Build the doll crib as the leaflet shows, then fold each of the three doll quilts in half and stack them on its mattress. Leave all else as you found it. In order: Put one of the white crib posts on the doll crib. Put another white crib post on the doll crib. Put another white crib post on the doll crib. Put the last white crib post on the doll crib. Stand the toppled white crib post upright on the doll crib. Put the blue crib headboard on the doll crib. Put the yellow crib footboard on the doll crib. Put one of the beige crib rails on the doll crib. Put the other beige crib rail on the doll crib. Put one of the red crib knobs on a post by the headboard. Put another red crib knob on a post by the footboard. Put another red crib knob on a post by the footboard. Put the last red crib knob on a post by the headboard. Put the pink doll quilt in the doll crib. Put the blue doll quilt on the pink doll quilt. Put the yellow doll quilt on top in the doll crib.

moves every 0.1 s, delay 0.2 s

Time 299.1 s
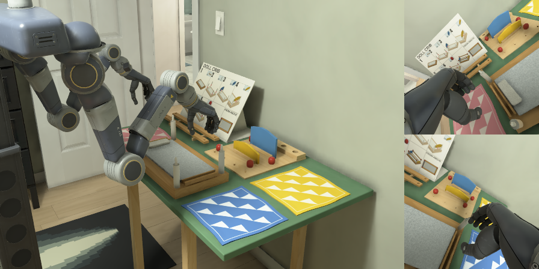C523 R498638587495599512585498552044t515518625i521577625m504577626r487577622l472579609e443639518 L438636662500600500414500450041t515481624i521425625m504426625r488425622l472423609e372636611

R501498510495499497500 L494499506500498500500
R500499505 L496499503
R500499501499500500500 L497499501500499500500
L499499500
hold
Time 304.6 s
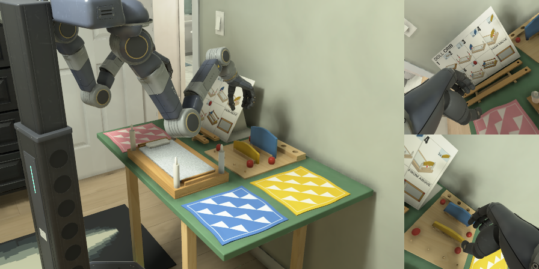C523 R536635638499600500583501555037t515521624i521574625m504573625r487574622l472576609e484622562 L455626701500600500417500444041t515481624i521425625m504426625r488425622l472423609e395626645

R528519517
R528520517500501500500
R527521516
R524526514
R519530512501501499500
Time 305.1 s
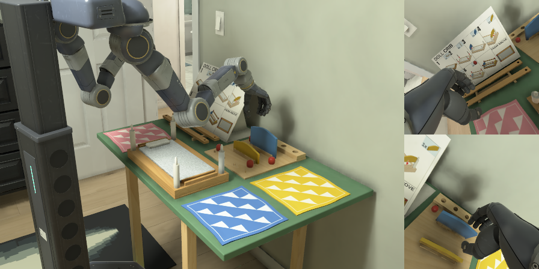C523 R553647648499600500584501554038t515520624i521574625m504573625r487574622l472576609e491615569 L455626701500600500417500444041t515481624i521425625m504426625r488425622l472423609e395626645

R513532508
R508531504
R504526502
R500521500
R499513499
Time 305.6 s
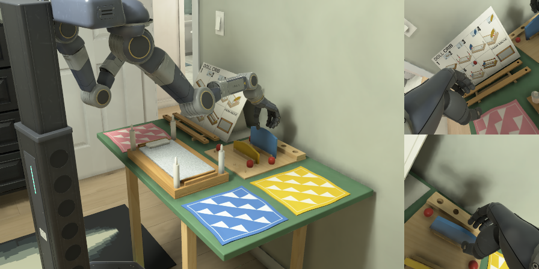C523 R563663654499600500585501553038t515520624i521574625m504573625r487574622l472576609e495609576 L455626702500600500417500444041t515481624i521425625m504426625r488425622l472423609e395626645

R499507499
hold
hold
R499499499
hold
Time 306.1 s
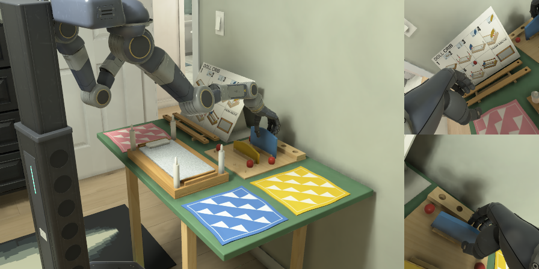C523 R563670654500600500585500553038t515520624i521574625m504573625r487574622l472576609e494609577 L455626701500600500417500444041t515481624i521425625m504426625r488425622l472423609e395626645

Rt500503500i500496500m500496500r500495500l500495500
Rt500504500i500495500m500495500r500494500
Ri500495500m500495500r500494500l500495500
Rt500504500i500495500m500495500r500494500l500495500
Ri500495500m500495500r500494500l500495500
Rt500504500i500495500m500495500r500494500l500495500
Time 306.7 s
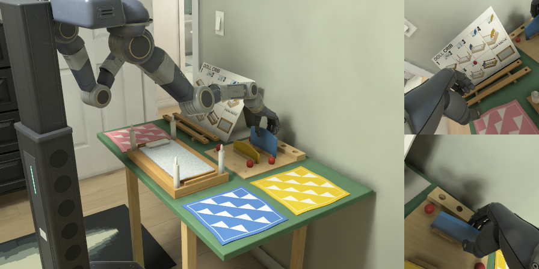C523 R563670654500600500585500553029t515524624i521568625m504568625r487568622l472570609e494609577 L455626702500600500417500444041t515481624i521425625m504426625r488425622l472423609e395626645

Rt499504500i500495500m500495500r500494499l500495500
Rt499504500i500495500m500495500r500494499l500495500
Rt500504500i500495500m500495500r500494500l500495500
Rt500504500i500495500m500495500r500495500l500495500
Rt500504500i500495500m500495500r500495500l501495500
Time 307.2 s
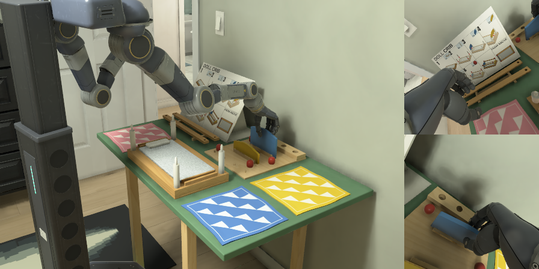C523 R563670654500600500585500553015t515530624i521560625m504560625r487558621l472562609e494609577 L455626702500600500417500444041t515481624i521425625m504426625r488425622l472423609e395626645

Rt500504500i500494500m500495500r500495500l501495500
Rt500499500i500494500m500494500r501500500l500495500
Rt500505499i500498499m500499499r501498499l500495500
Rt501513496i499497497m500499498r501498499
Rt502520494i499495497m500498498r500498499
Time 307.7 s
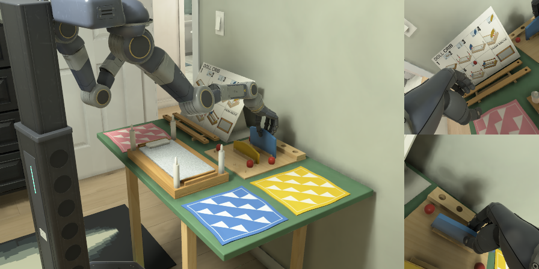C523 R563670654500600500585500553008t515530625i521553626m504553626r487553622l472554609e494609577 L455626702500600500417500444041t515481624i521425625m504426625r488425622l472423609e395626645

Rt502519494i499493497
Ri500492497m501495498r500497499l501498499
hold
hold
Rm500496498l500499500
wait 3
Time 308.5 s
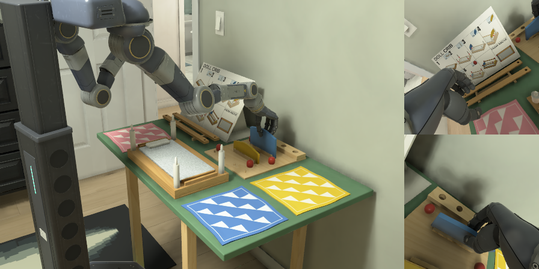C523 R563670654500600500584500554005t515533624i521553625m504554625r487553622l472552610e494609577 L455626702500600500417500444041t515481624i521425625m504426625r488425622l472423609e395626645

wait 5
Ri499493498r501496498l501498499
hold
hold
R499497499
R498496499
R498494499
R498493498
R498492498
R498490498
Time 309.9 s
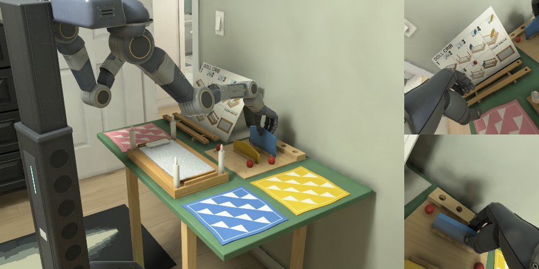C523 R563669654500600500584500554005t515533624i521553625m504554625r488553622l473552609e494610577 L455626702500600500417500444041t515481624i521425625m504426625r488425622l472423609e395626645

R499488499
R499488499
R499485500t500516494i499490496r500499499e505496499
R499483499
R499482499
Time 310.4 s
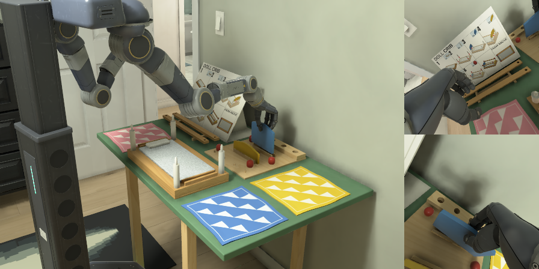C523 R563664654500600500585500553005t516534624i521555626m504554625r488552621l473550609e494610576 L455626702500600500417500444041t515481624i521425625m504426625r488425622l472423609e395626645

R498483499
R498485498
R498488498
R498493498t499516494l500501500
hold
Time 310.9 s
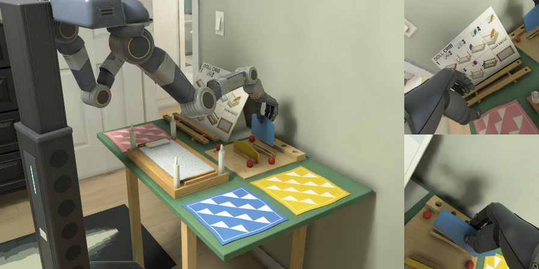C523 R562655654500600500585500553005t516535624i520555626m504554625r488552621l473550609e495609574 L455626702500600500417500444041t515481624i521425625m504426625r488425622l472423609e395626645

hold
hold
R497493500500499500500
R496487499500498500500
R494482498500497500500t498516495r500499500
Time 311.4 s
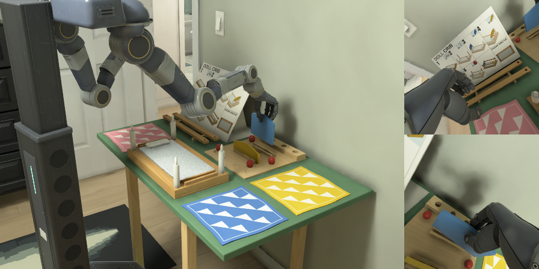C523 R562654653500600500585500553005t516535624i520555626m504554625r488552621l473551609e495610574 L455626702500600500417500444041t515481624i521425625m504426625r488425622l472423609e395626645

R491478498500495500500
R487473498500494500500
R483470497500493500500
R479472498500491500500
R476476498500489500500
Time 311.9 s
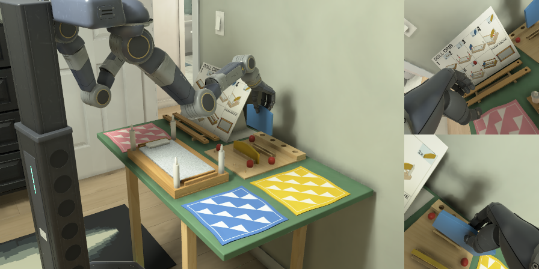C523 R557642653500600500580500561005t515535624i520555626m504554625r488553621l473552609e495610572 L455626702500600500417500444041t515481624i521425625m504426625r488425622l472423609e395626645

R475482498500486501500
R475487499500485501500
R474490499500484501500
R472492499500484501500
R470495500501485501500
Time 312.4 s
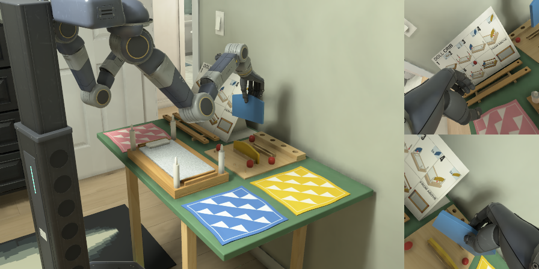C523 R544632652500600500562500578005t515535624i520555626m504554625r487553621l473552609e494613569 L455626701500600500417500444041t515481624i521425625m504426625r488425622l472423609e395626645

R469496500501485501500
R469496499500484501500e499503495
R470496499500484500500
R470496500500485501500
R468496500500485501500
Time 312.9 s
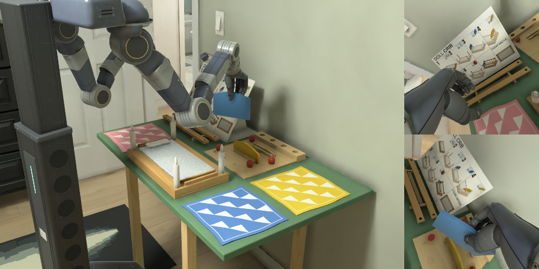C523 R528630652499600501536500593005t515535624i520555626m504554625r487553621l473552609e492616566 L455626702500600500417500444041t515481624i521425625m504426625r488425622l472423609e395626645

R469495500501484501500
R469496499501484501500
R469496499500484501500
R469497500500484501500
R469497501500485501500
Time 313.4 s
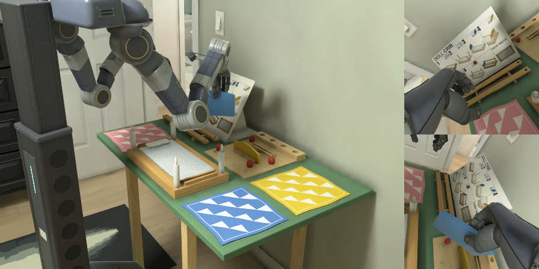C523 R511628653497600501506499600005t515535624i520555626m504554625r487553621l473552609e490618565 L455626702500600500417500444041t515481624i521425625m504426625r488425622l472423609e395626645

R469497501500485501500
R469497501501485500500
R468497501501485500500
R464497502500487501500
R461498503500488501500
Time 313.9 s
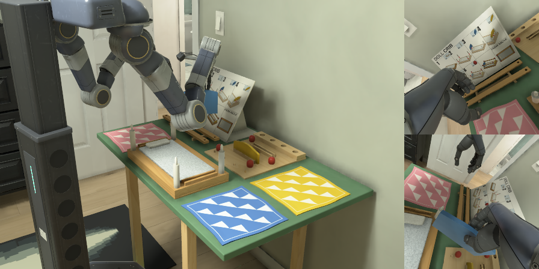C523 R493627654497600501477499597005t515535624i520555626m504554625r487553621l473552609e488618567 L455626702500600500417500444041t515481624i521425625m504426625r488425622l472423609e395626645

R460499503500489500500
R460499503500489500500
R460500504501489501500
R460500505501489501500
R460500505500489501500t497516494e498496511
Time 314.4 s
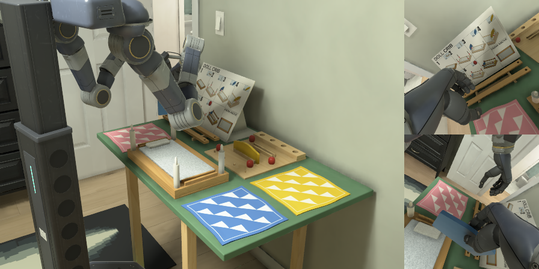C523 R472626656496600500455498589005t515535624i520555626m504554625r487553621l473552609e485619570 L455626702500600500417500444041t515481624i521425625m504426625r488425622l472423609e395626645

R461501505500489501500e499496511
R466504504501490500500
R473508503501492500500
R483512501
R492514499500499500500
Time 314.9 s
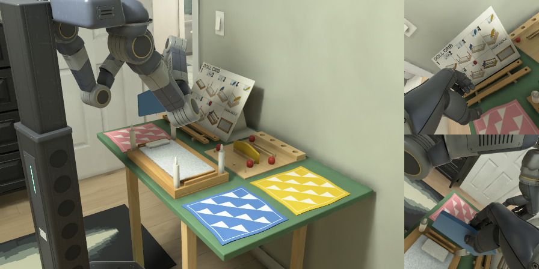C523 R451628659495600500438497578005t515535624i520555626m504554625r487553621l473552609e483618576 L455626702500600500417500444041t515481624i521425625m504426625r488425622l472423609e395626645

R497512499
R499507499
hold
R500500499
hold
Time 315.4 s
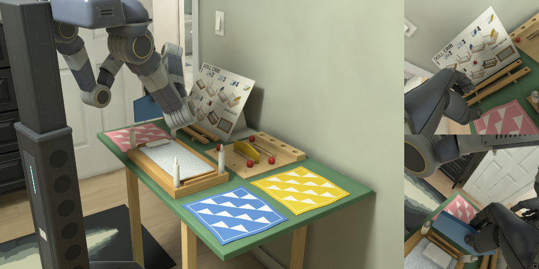C523 R448634660495600499436498577005t515535624i520555626m504554625r487553621l473552609e480619575 L455626702500600500417500444041t515481624i521425625m504426625r488425622l472423609e395626645

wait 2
R500501499
R499504499500501499500
R499505499499501499500
R498504499499501499500
R499505500500501498500
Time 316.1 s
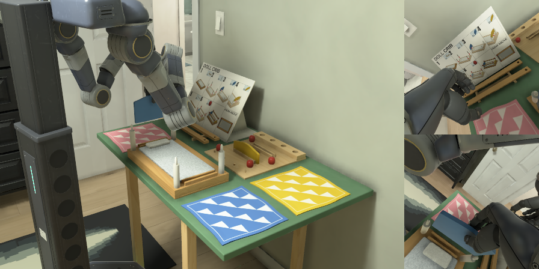C523 R448635660496600499437498577005t515535624i520555626m504554625r487553621l473552609e480620575 L455626702500600500417500444041t515481624i521425625m504426625r488425622l472423609e395626645

R499505499500501498500
R499505499499501499500
R499505499
R499505499
R500504499
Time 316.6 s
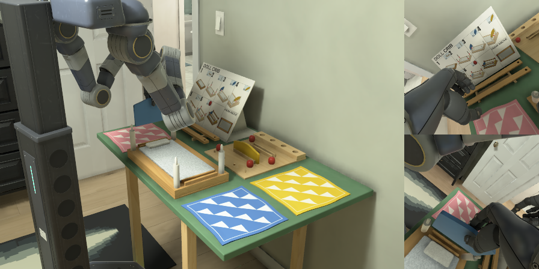C523 R448638660498600498438501579005t515535624i520555626m504554625r487553621l473552609e479620574 L455626702500600500417500444041t515481624i521425625m504426625r488425622l472423609e395626645

R500504499
R500505499
R499505498
R499505498
R500504499
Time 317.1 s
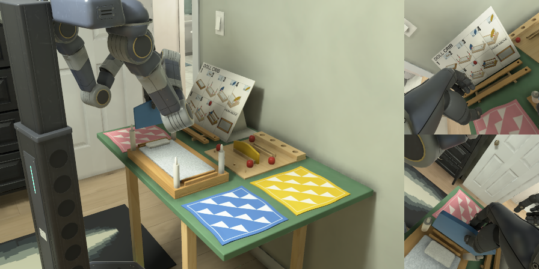C523 R448641660498600497438501579005t515535624i520555626m504554625r487553621l473552609e478621573 L455626702500600500417500444041t515481624i521425625m504426625r488425622l472423609e395626645

R500504499
R500505499
R500505499
R499505499
R499505499t499515494i500489495l499500500
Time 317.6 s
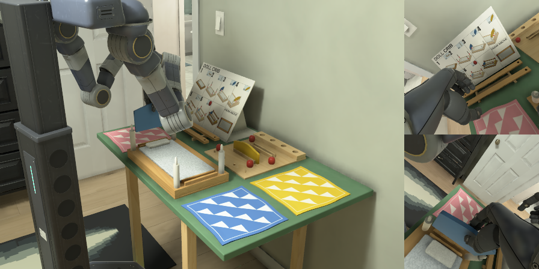C523 R448645660498600498438501579005t515535624i520555626m504554625r487553621l473552609e477622572 L455626702500600500417500444041t515481624i521425625m504426625r488425622l472423609e395626645

R500505498
R500504499
R500504499t499516495i499491497m500497499
R499505499
R500505499
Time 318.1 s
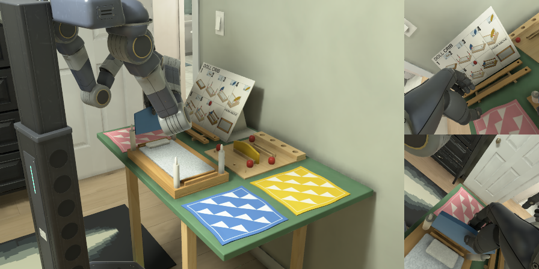C523 R448648660498600497438501579005t515534624i521554625m504554625r487553621l472552609e477623571 L455626702500600500417500444041t515481624i521425625m504426625r488425622l472423609e395626645

R500505498
R500505498i500490495l501499500
R499505499
R499504499
R499504499
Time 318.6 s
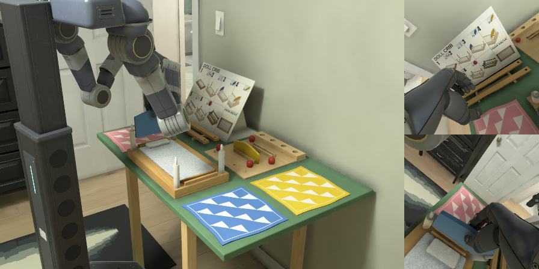C523 R448651660498600497438501579005t515534624i521555626m504554626r487553621l472552609e476624570 L455626702500600500417500444041t515481624i521425625m504426625r488425622l472423609e395626645

R500505499
R500505499
R500505499i499491497
R499505499
R499505498
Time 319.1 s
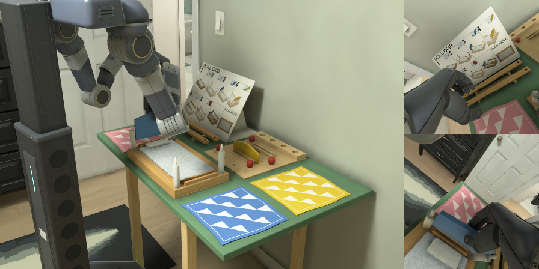C523 R448654660498600497438501579005t515534624i522555625m504554626r487553621l473552609e475624569 L455626702500600500417500444041t515481624i521425625m504426625r488425622l472423609e395626645

R500504498
R500504499
R500505499
Rl501499499
R500501499
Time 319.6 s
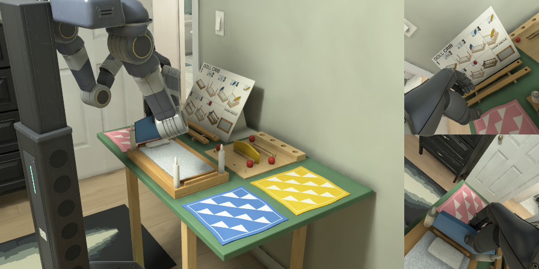C523 R448657660498600497438501579005t515534624i521555625m504554626r487553621l473552609e474625568 L455626702500600500417500444041t515481624i521425625m504426625r488425622l472423609e395626645

hold
hold
hold
R499499499500501500500
R500500500499501499500
R500501500
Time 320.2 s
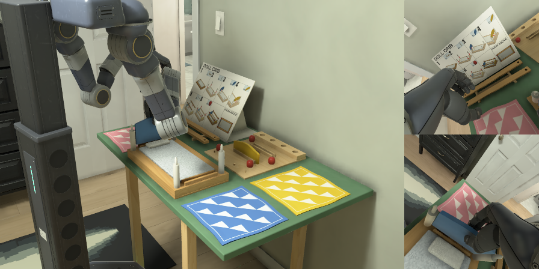C523 R448658660498600498438501579005t515534624i521555625m504554626r487553621l473551608e474625568 L455626702500600500417500444041t515481624i521425625m504426625r488425622l472423609e395626645

R500502499
R500502499
R500502499499501499500
R500502499
R499503499500500500500
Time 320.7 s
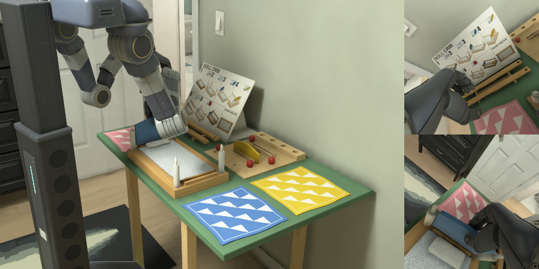C523 R448660660499600496439502579005t515534624i521555625m504554626r487553621l473551608e474625568 L455626702500600500417500444041t515481624i521425625m504426625r488425622l472423609e395626645

R499503499
R500503499
R500502499
R499502499
R499503499
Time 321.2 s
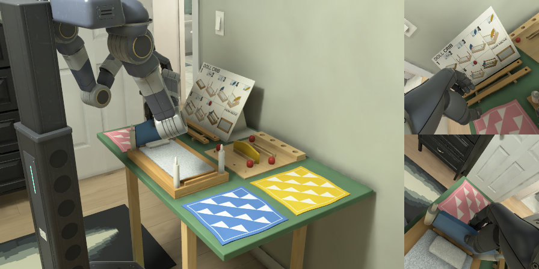C523 R448662660500600496439503580005t515534624i521555625m504554626r487553621l473551608e474625568 L455626702500600500417500444041t515481624i521425625m504426625r488425622l472423609e395626645

R499503499
R500502499m500496498l500501500
R500502499
R500503499
R500504498l500501501
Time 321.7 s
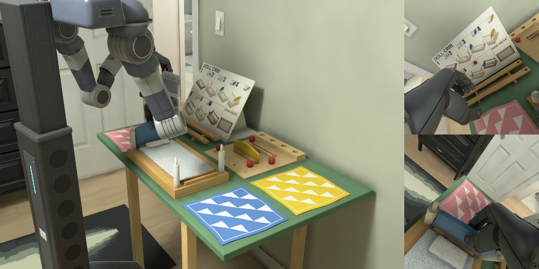C523 R448663660500600496439503579005t515534624i521555625m504554626r487553621l473552608e473625568 L455626702500600500417500444041t515481624i521425625m504426625r488425622l472423609e395626645

R500499499
hold
hold
hold
hold
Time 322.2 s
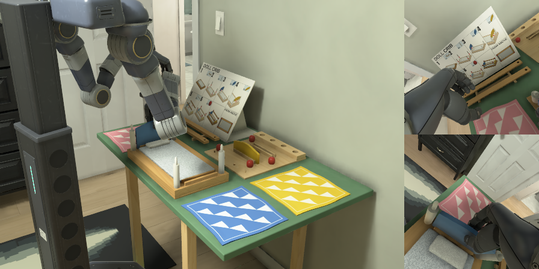C523 R448664660500600496439503580005t515534624i521555625m504554625r487553621l473553609e473625568 L455626702500600500417500444041t515481624i521425625m504426625r488425622l472423609e395626645

hold
Rt499513496i499492497m500497499l500499500
R499500498t500506499i500497499m500499500r500499500
Rt500499500i500501500m500501500r500501500l500501500
Rt500498500i500502500m500502500r500502500l500503500
Rt500497500i500503500m500503500r500504500l500504500
Rt500497500i500504500m500504500r500505500l500505500
Rt500491500i500511500m500512500r500512500l500511500
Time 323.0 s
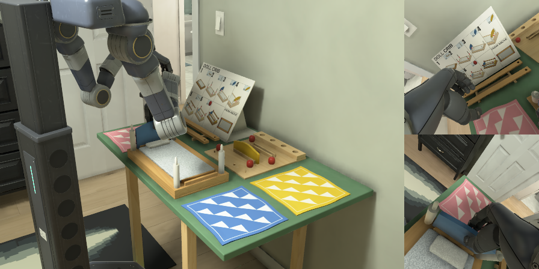C523 R448664660500600496440503580009t515532625i521556625m503555626r487554621l473554609e473625568 L455626702500600500417500444041t515481624i521425625m504426625r488425622l472423609e395626645

Rt500488500i500515500m500515500r500517500l499515500
Rt500492500m500513500l500511500
Rl500510500
hold
Rm501500500
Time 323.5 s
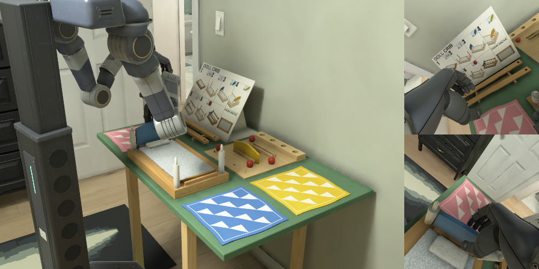C523 R448664660499600496439503580035t515521625i521571625m503571626r487572622l473570609e473625568 L455626702500600500417500444041t515481624i521425625m504426625r488425622l472423609e395626645

hold
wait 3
R500499499
R500497499
R500494499
hold
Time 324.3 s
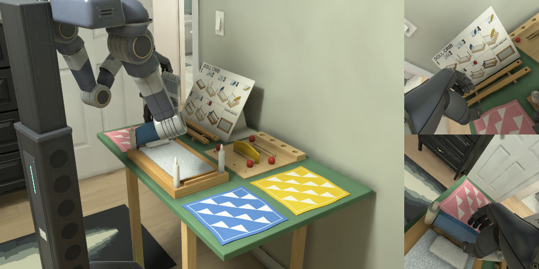C523 R448664660499600496439503580038t515520625i521573625m504573626r487574622l473575609e473625568 L455626702500600500417500444041t515481624i521425625m504426625r488425622l472423609e395626645

hold
hold
R500492499501500500500
R500483499502501500500
R501475499502503500500
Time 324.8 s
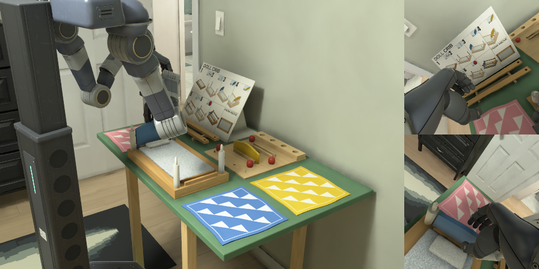C523 R448662660499600496440503580038t515520625i521573625m504573626r487574622l473575609e473625568 L455626702500600500417500444041t515481624i521425625m504426625r488425622l472423609e395626645

R502469498502504500500
R507468497502507499500
R512470496502511499500
R515475496501512500500
R514482495500511500500
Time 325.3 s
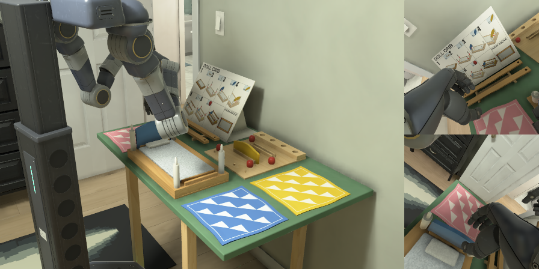C523 R449648659500600500445500584038t515520625i521573625m504573626r487574622l473575609e474625568 L455626702500600500417500444041t515481624i521425625m504426625r488425622l472423609e395626645

R511488496500508500500
R508492498500505500500
R504495499499503500500
hold
R499500499
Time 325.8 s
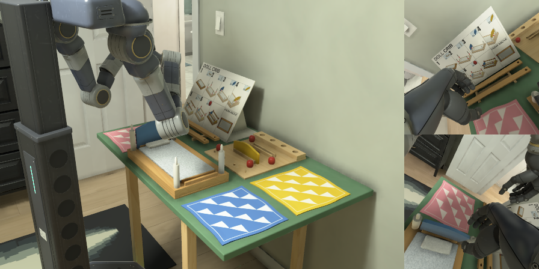C523 R456639658500600501461499592038t515520625i521573625m504573626r487574622l473575609e475625567 L455626702500600500417500444041t515481624i521425625m504426625r488425622l472423609e395626645

hold
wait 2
B500500496
B500500483
B500500465
B500500450
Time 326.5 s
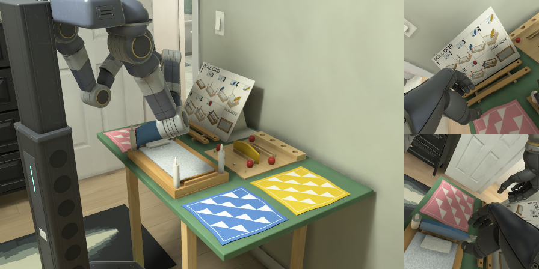C523 R457639658500600500462500593038t515520625i521573625m504573626r487574622l473575609e475624567 L456626701500600500417500444041t515481624i521425625m504426625r488425622l472423609e395626645

B500500441
B500500439
B500500443
B500500453
B500500468
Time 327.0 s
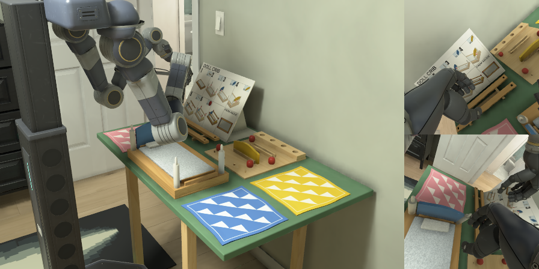C523 R472639645500600500481500598038t515520625i521573625m504573626r487574622l473575609e473624553 L479626688500600500408500461041t515481624i521425625m504426625r488425622l472423609e409626645

B500500486
hold
hold
R505500500500503500500 B500500499
R512502499500505500500
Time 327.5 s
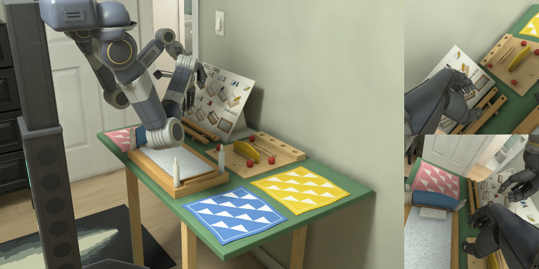C523 R479639637500600500491500600038t515520625i521573625m504573626r487574622l473575609e471625545 L491626679500600500405500470041t515481624i521425625m504426625r488425622l472423609e417626643

R519503499500508500500
R524503500500511500500
R529504501500514500500
R534506501500516499500
R536506500500517499500
